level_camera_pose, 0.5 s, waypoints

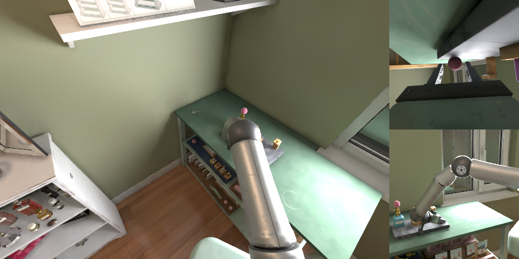R 351 738 503, 80 50 -33, 38 0 92, 54. Base. Camera 795, 0 72 69, 100 0 0
R588685376580550467538500592054 B500500500

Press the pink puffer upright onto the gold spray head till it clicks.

R590687375577550461544500590054
